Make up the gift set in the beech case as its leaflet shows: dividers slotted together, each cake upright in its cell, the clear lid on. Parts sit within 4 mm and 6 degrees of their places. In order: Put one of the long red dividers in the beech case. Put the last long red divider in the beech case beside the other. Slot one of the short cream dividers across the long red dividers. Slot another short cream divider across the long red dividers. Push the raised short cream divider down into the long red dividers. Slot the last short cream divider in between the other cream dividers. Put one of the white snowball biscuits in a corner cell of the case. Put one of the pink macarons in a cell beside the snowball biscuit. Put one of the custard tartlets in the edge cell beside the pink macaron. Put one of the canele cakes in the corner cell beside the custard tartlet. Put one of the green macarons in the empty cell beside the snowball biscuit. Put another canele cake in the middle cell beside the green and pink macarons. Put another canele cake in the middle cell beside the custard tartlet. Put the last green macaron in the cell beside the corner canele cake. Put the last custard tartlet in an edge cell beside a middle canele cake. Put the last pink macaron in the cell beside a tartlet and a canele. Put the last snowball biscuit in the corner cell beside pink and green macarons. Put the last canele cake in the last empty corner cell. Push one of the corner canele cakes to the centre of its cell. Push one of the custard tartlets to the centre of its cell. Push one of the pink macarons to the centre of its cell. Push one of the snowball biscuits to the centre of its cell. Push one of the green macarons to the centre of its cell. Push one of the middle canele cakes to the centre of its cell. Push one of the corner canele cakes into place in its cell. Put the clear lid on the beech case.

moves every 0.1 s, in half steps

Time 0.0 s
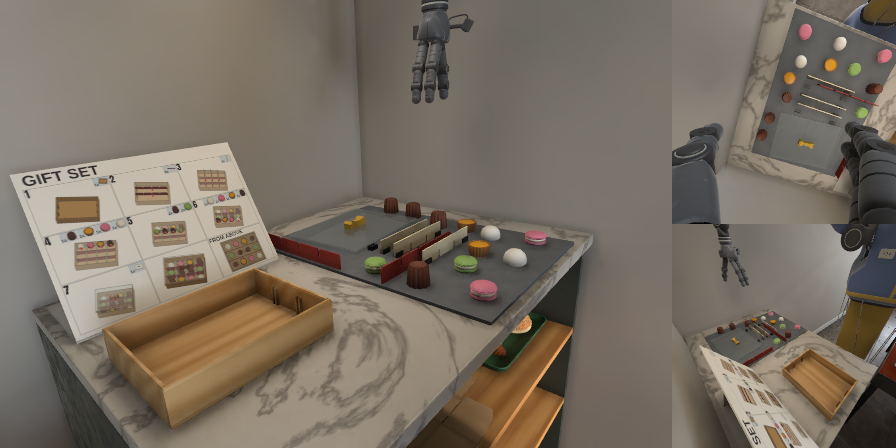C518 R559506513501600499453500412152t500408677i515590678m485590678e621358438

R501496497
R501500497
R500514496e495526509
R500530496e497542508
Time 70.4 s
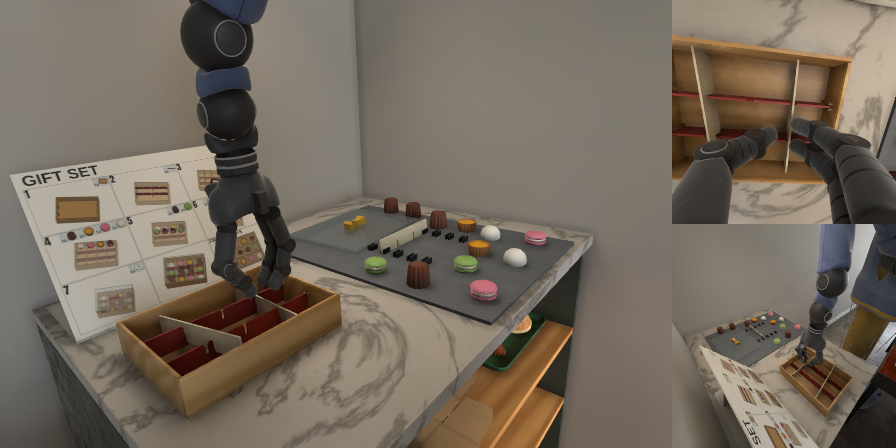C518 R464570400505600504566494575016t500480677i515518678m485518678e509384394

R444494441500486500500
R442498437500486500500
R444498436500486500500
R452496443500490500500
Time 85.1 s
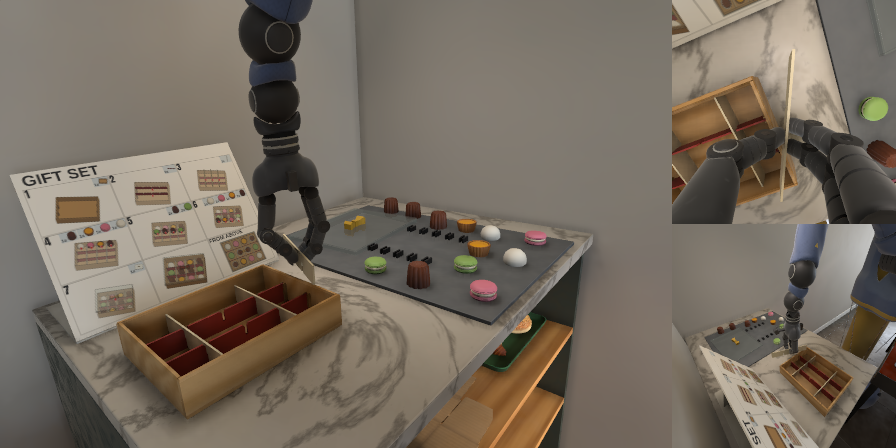C518 R476568420505600501591495542000t500492676i515511677m485511678e521382396

R423494411498454501500
R425494412500458500500
R426494414500464500500
R430496417500470500500
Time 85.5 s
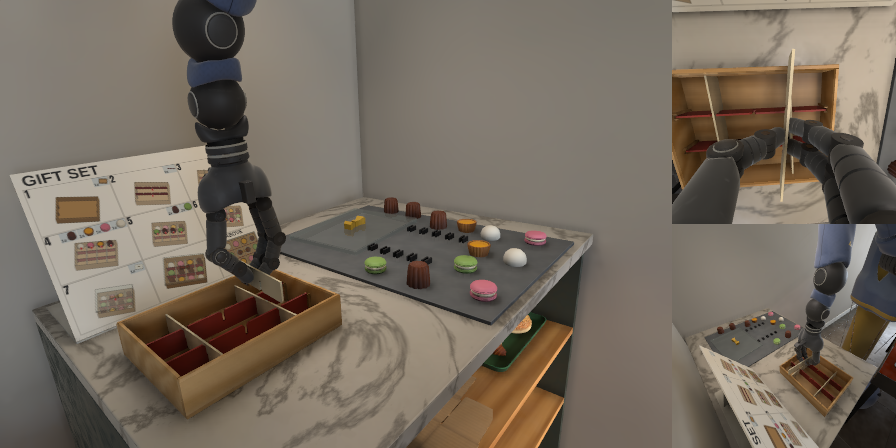C518 R460568402505600503575495566000t500492676i515511677m485511678e509382392

R447496437498478501500e454512489
R466496459498488501500
R486496480498496501500
hold
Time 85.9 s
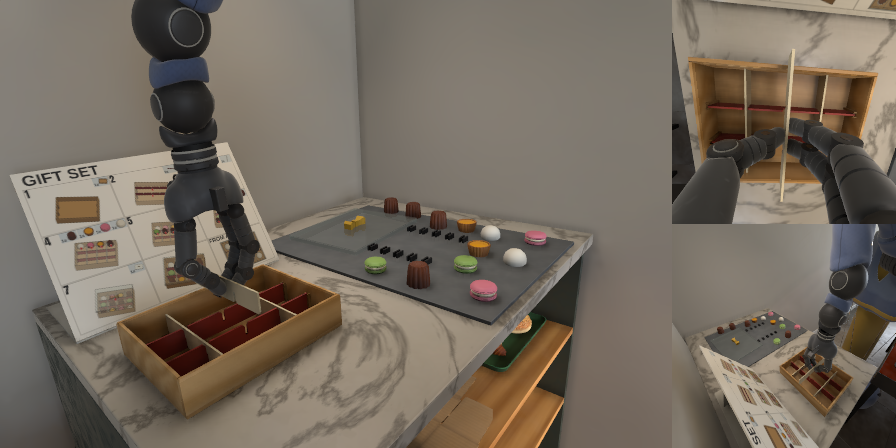C518 R453568395505600502569495572000t500492676i515511677m485511678e502383389

hold
hold
hold
hold
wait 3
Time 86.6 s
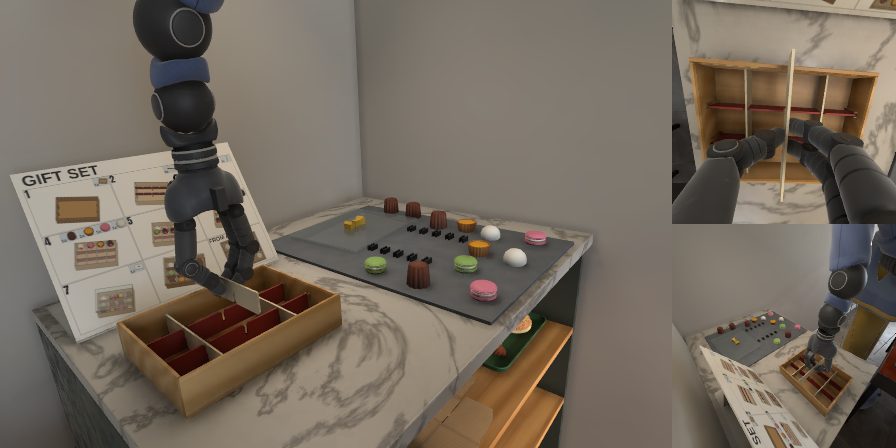C518 R453568395505600502569495572000t500492676i515511677m485511678e503383390

R513502491503498501500
R521508483
R519510484
R510510493
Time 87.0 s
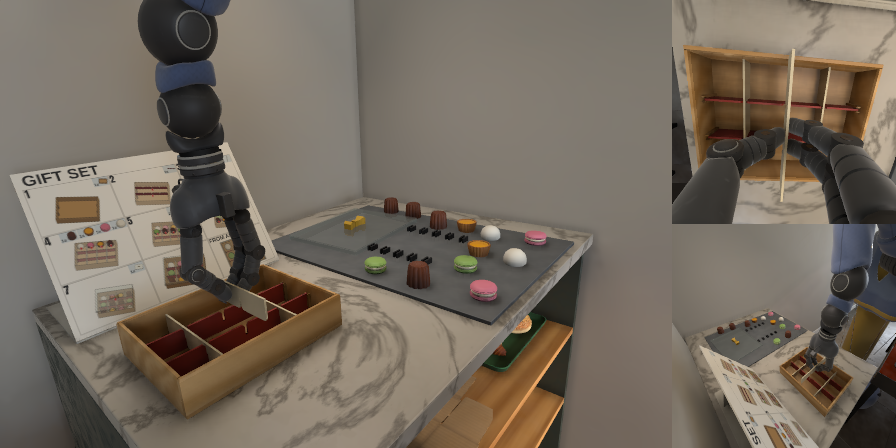C518 R455569392504600503568495573000t500492676i515511677m485511678e502384390

R505514497
R504516498
R501518497
R501520497t500521489i500481490m500481491
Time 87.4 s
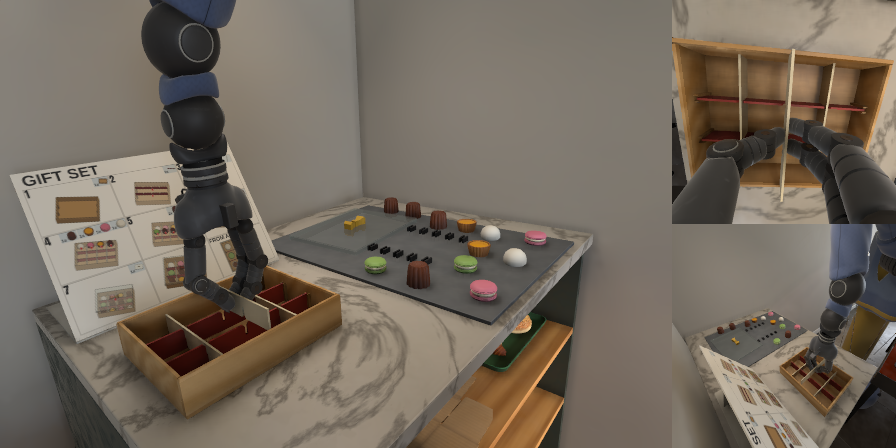C518 R456573392504600503568495573000t500492676i515511677m485511678e501387392

R504522498
R504520498
R504510498501500502500
hold
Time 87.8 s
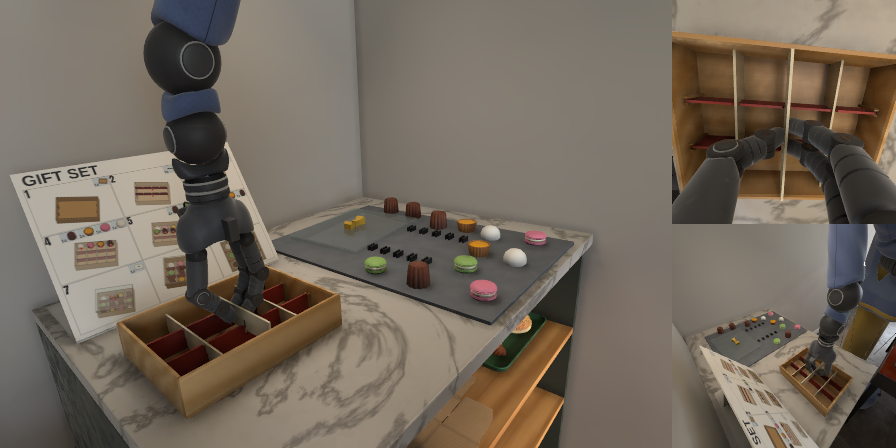C518 R456578392504600503568495573000t500492676i515511677m485511678e499391395

hold
hold
R502510499
R502524499
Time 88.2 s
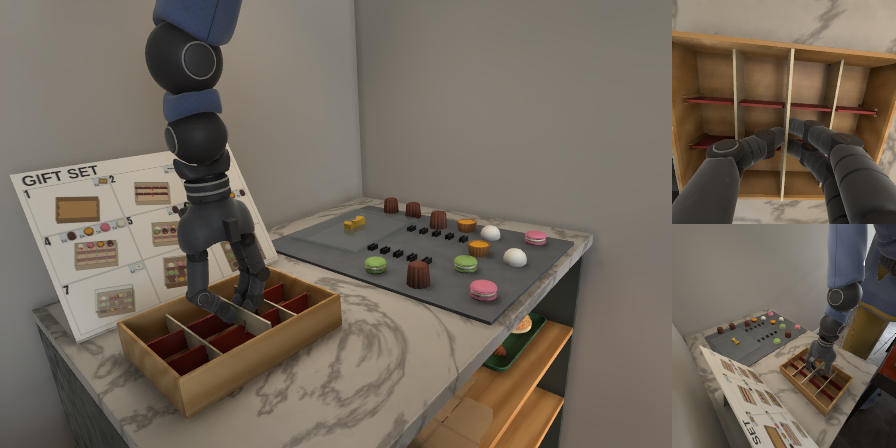C518 R456579392504600503568495573000t500492676i515511677m485511678e499391395

R502530499
R502526499
R503514496
Rt500523488i500483493m500481492e490510503
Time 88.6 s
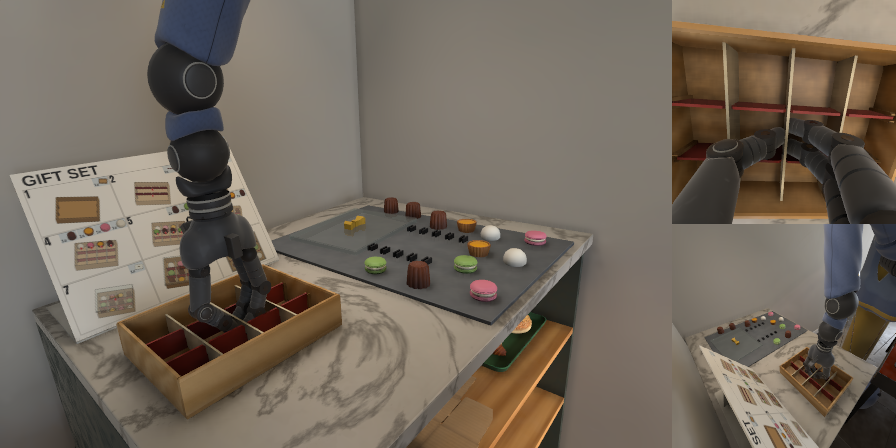C518 R456584392504600504569495573000t500492676i515511677m485511677e497396398

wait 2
Rt500517491i500487494m500485494
Rt500506497i500495498m500495498
Rt500499500i500501500m500501500
Rt500498500i500502500m500502500
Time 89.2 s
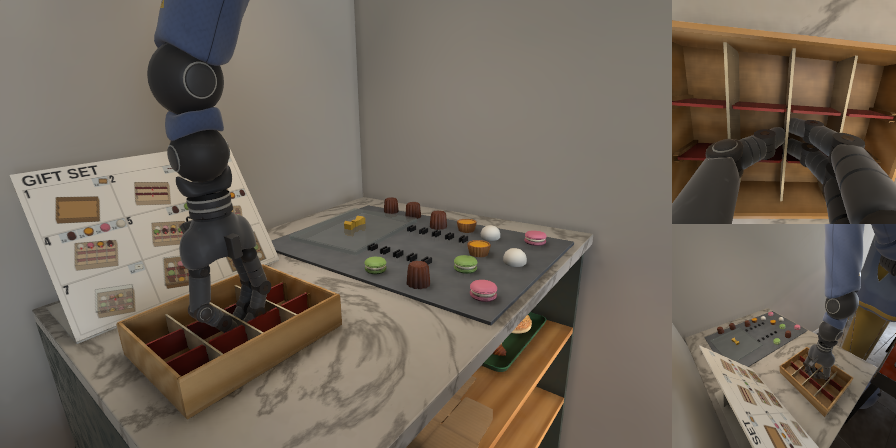C518 R456584392504600504568495573000t500491676i515512677m485512678e496396397

Rt500497500i500503500m500503500
R502500499t500496500i500504500m500504500
Rt500490500i500507500m500507500
Ri500504500m500504500
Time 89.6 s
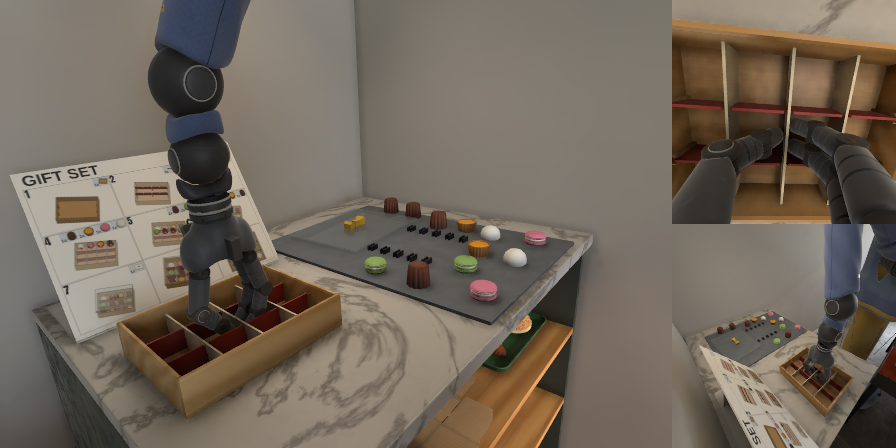C518 R456585392504600503569495573008t500486676i515517677m485516678e496396397

Rt500494501i500502501
hold
R502494499
R502480499
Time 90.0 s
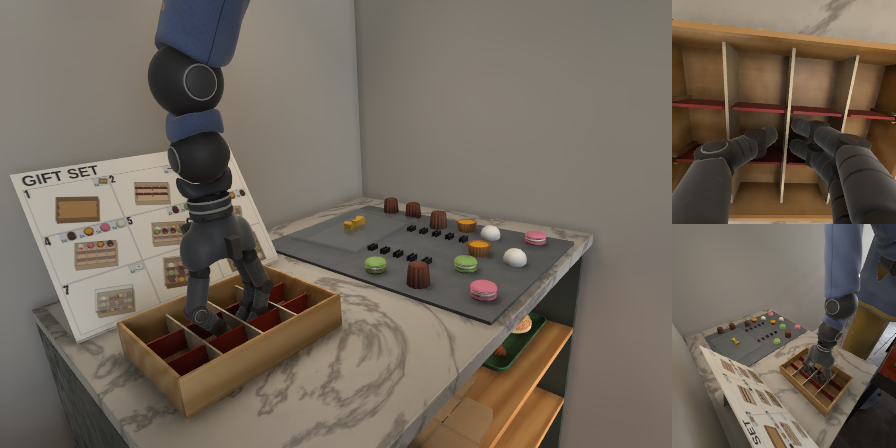C518 R456584392504600503569495573016t500480677i515519678m485519678e496396397

R504462498
R511440499
R522432505
R547448519500502500500
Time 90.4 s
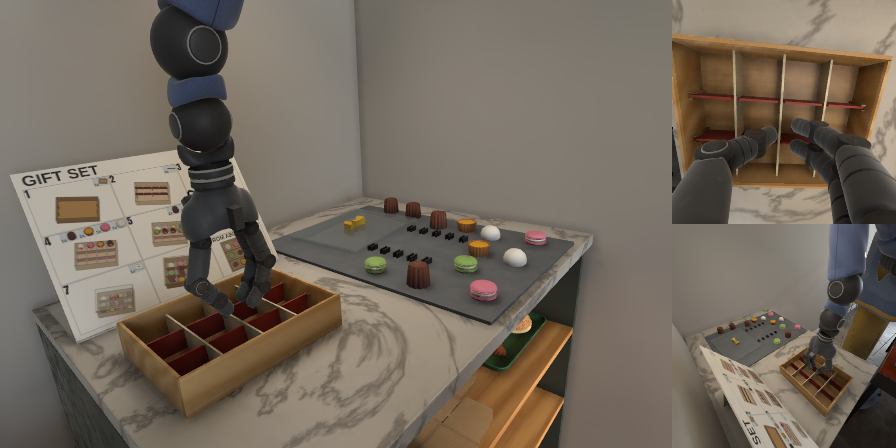C518 R459572393503600504569495573016t500480677i515519678m485519678e502386393

R578474531e546474497
R602492543498504501500e549482505
R615496548498506501500
R621498547500508500500
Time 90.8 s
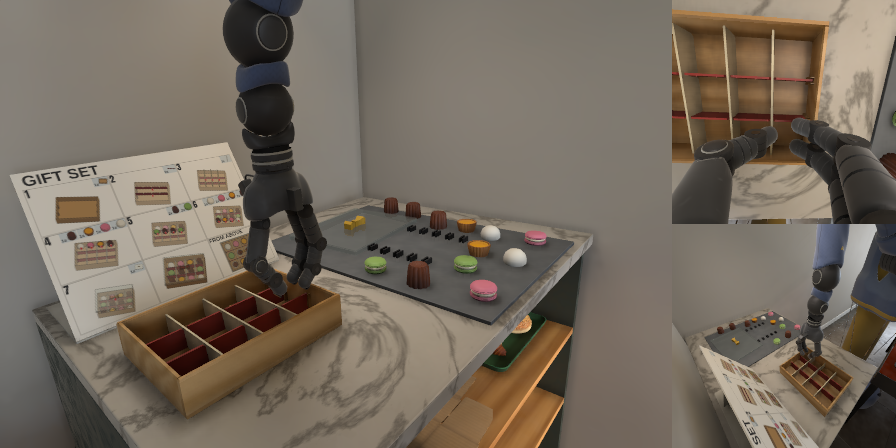C518 R481571402503600502571496570016t500480677i515519678m485519678e514380392

R621498547500508500500
R621498547500508500500
R622496549500508500500e546494506
R622496549500508500500e541496506
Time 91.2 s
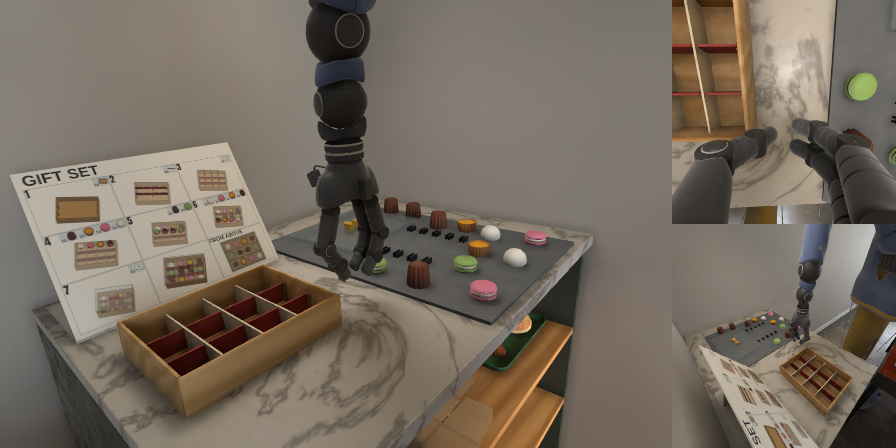C518 R506571412502600502575497566016t500480677i515519678m485519678e527377393

R620498548500508500500e543502510
R622498549500508500500e544506512
R622498549500508500500
R622496549500508500500
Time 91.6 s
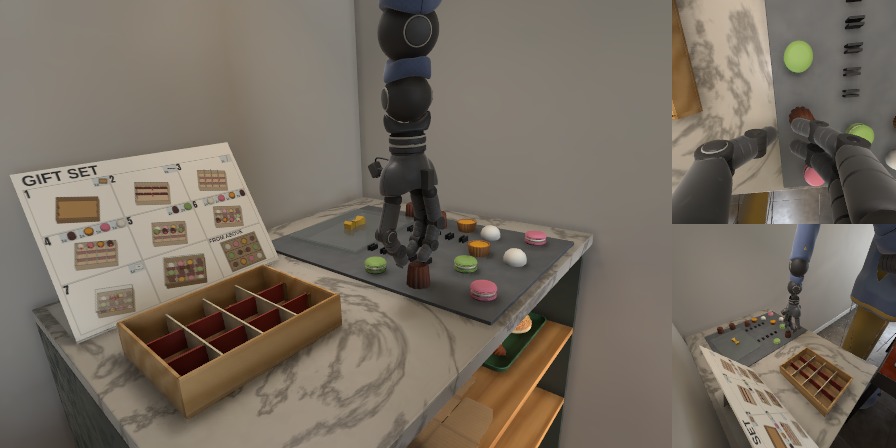C518 R532571423501600501579498561016t500480677i515519678m485519678e537376394

R621496547498508501500
R620498548498508501500
R620498548500508500500
R621498550502508499500
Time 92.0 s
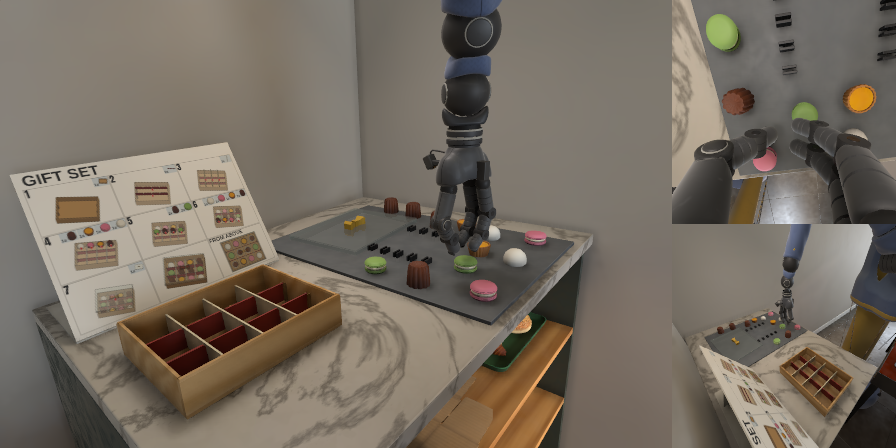C518 R557571433500600500583500556016t500480677i515519678m485519678e547378397

R620498548500506500500
R613498544500506500500
R604498540e541528524
R577496529502504499500
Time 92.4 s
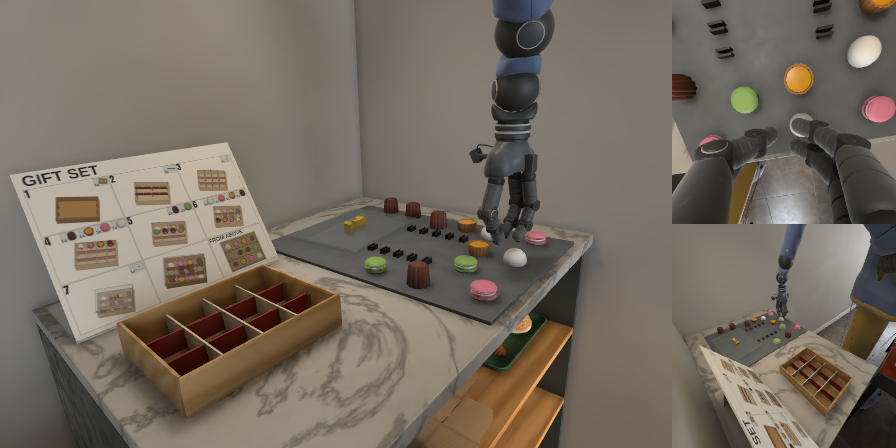C518 R580571443499600499585501553016t500480677i515519678m485519678e556382400

R549496518
R523496506
hold
hold
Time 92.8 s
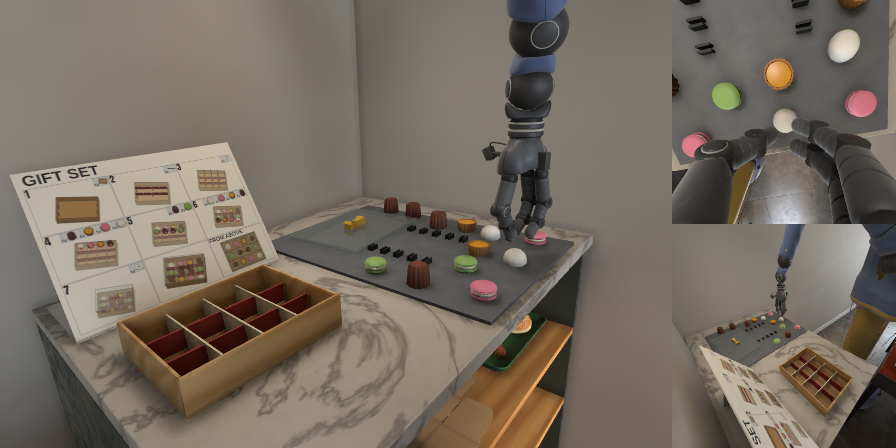C518 R585571444500600500585500552016t500480677i515519678m485519678e559383401

hold
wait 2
R496498497
hold
hold
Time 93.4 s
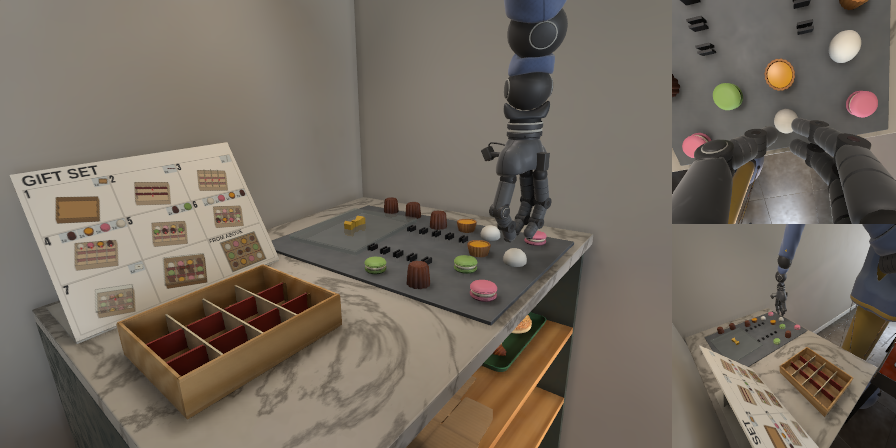C518 R584571444500600500585500552016t500480677i515519678m485519678e559383401

hold
R501508497500506500500t500492500i500508500m500508500
R503520496500512500500t500484500i500516500m500516500
R503532496500516500500t500485500
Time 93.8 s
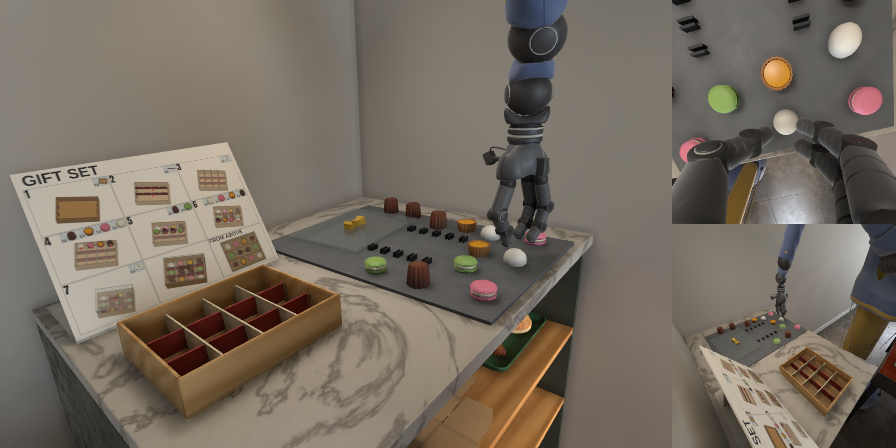C518 R585574444500600500588500548035t500470677i515528678m485528678e560385403

R503540496500518500500
R503542496500512500500
R503538496
R501530497m500501500
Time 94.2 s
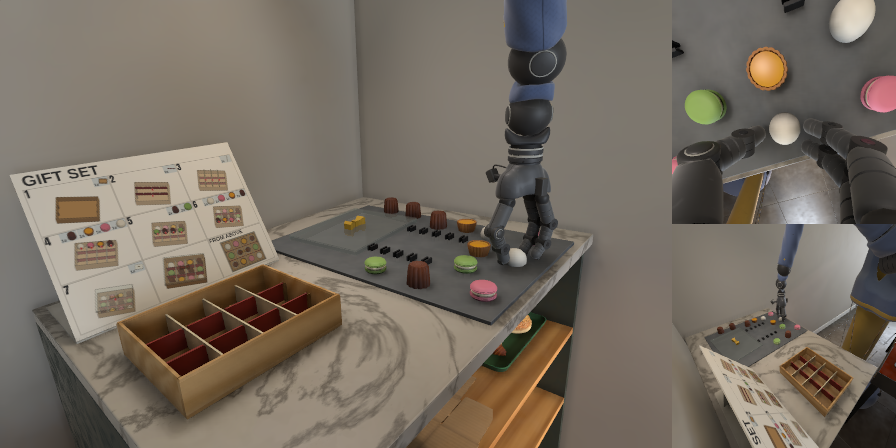C518 R586583444500600499591501541048t500464677i515535678m485534678e562392408

R499522498
R498512496
hold
hold
Rt500499500m500501501
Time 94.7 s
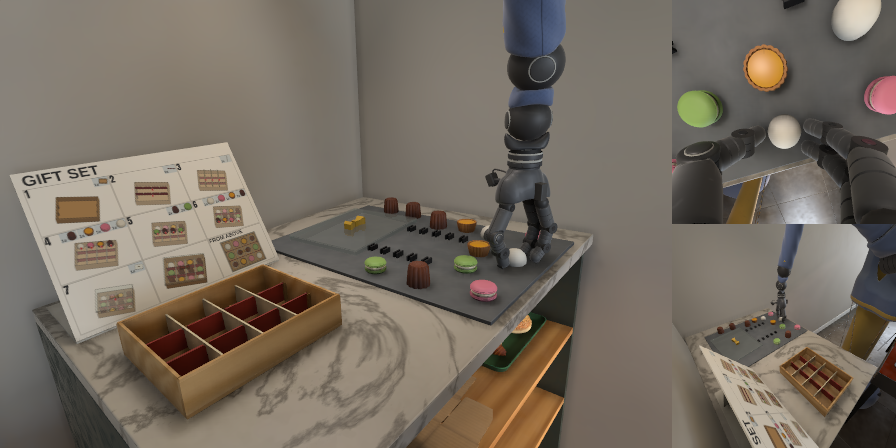C518 R586584444500600500591500541048t500464677i515534678m485534678e561394409

Rt500504500i500497501m500497501
Rt500512500i500489500m500489500
R498504496i500489500
R496488496t500511500i500488500m500488500e508500498
R498470496t500503499i500498500m500500499
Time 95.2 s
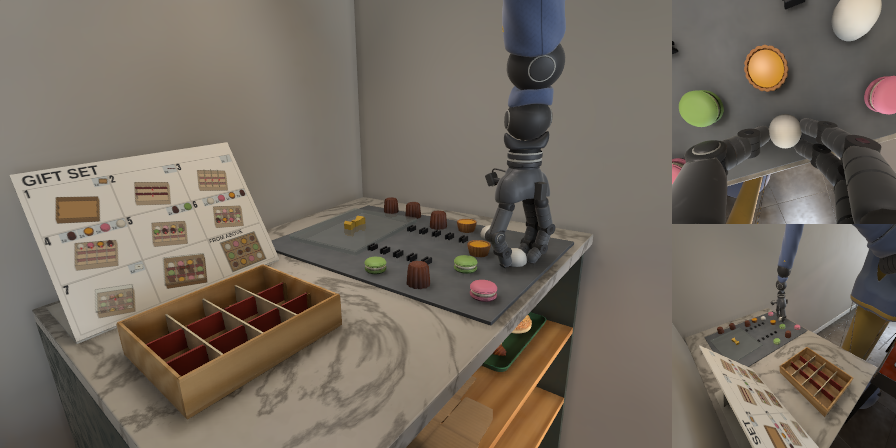C518 R585584444500600500591500541032t500472677i515529679m485525678e562394409

R501454497t500509496i500492497m500497498
R501448497t500516493i500486494m500492496
R500466496t500517493i500484494m500490497
Rt500518494i500481494m500489497
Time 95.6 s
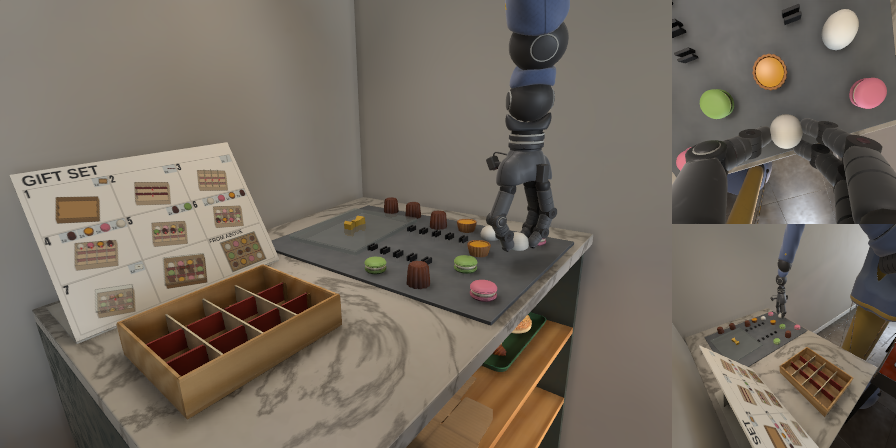C518 R586575444500600500591500541030t500474676i515529678m485523676e561387404

R499498498
Rt500512496i500485496m500494499
hold
Rt500512496
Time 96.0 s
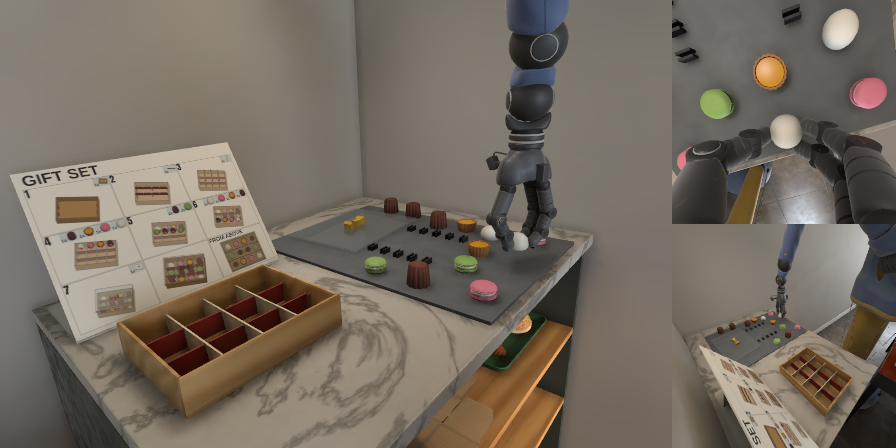C518 R586576444500600500591500541030t500474676i515529678m485523677e562387404

hold
hold
hold
R494480496
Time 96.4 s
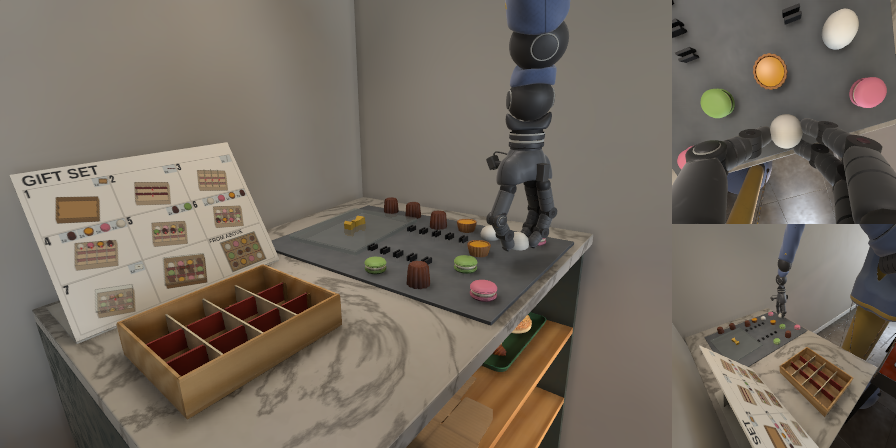C518 R585575444500600500591500541030t500474676i515529678m485523677e562387404

R482464491
R452456479
R420458468500498500500e466466472
R393470459500496500500e459472476
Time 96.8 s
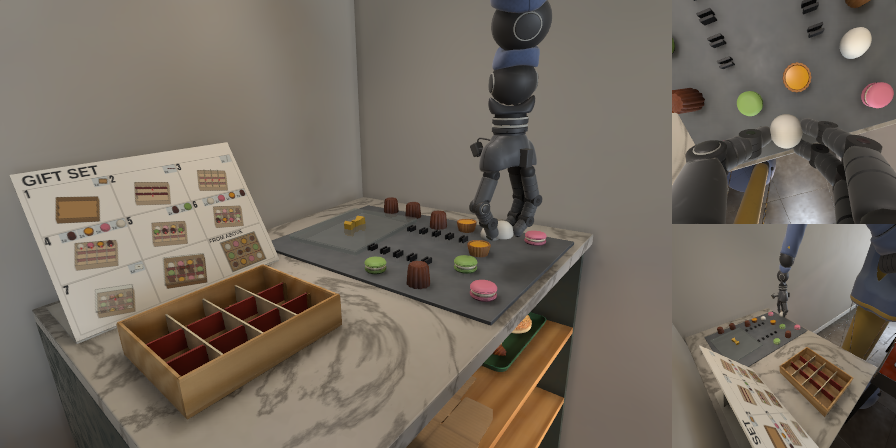C518 R573567439500600500591500542030t500474676i515529678m485523677e557379398

R382486456500494500500e454482485
R376496452498492501500e451490491
R374498453498492501500e453494494
R376496452500492500500m500493498e455496495
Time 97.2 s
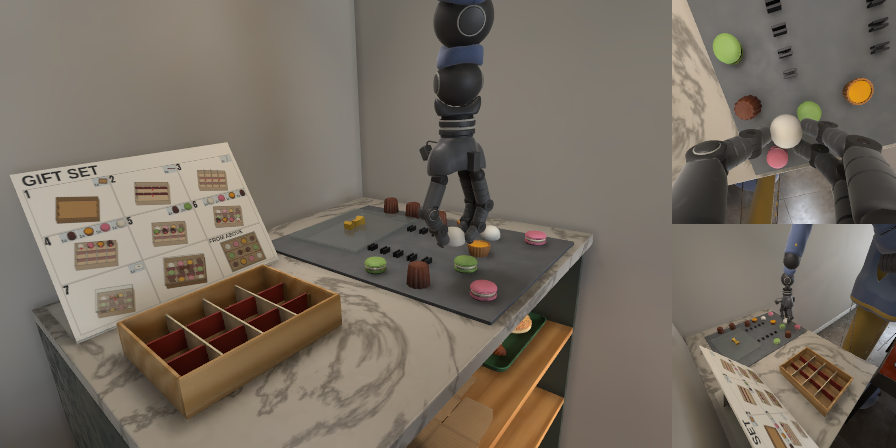C518 R547566430501600500588500547030t500474676i515529678m485523677e547374393

R378496451500492500500m500494498e455498495
R379496453499490503500
R378498451499490503500
R377496454501490502500
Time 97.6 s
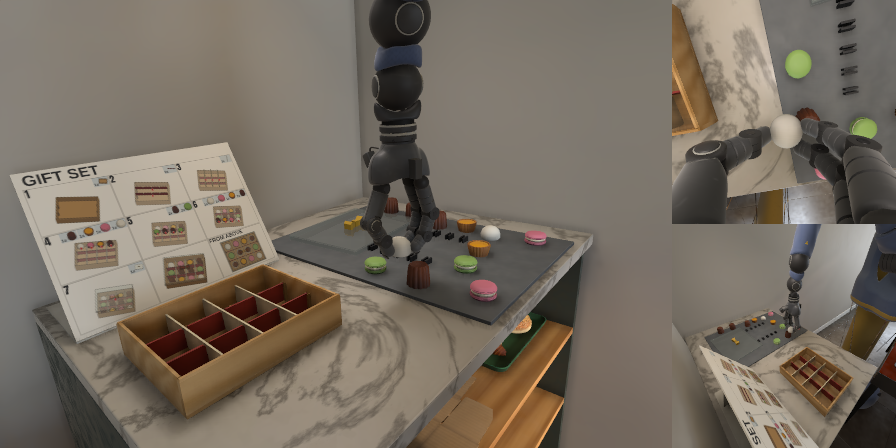C518 R521566420501600500585500553030t500474676i515529678m485523677e537373391

R379498453500490500500
R378498451498490501500
R378498451499490503500
R379496453499490503500e446518504
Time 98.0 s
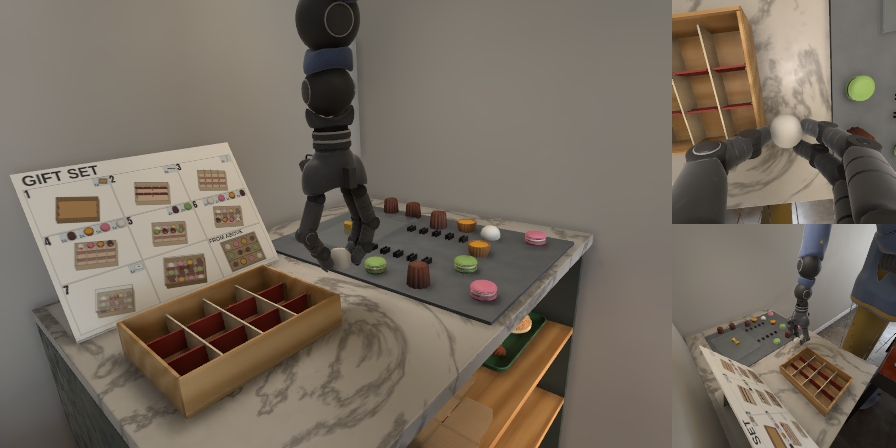C518 R494566411501600500581499559029t500474676i515529678m485523677e527374390

R380496452501488502500i500484495m500494498
R380498452500488500500t500511497i500485496
R379498453499490503500
R379496455499492503500e441528502
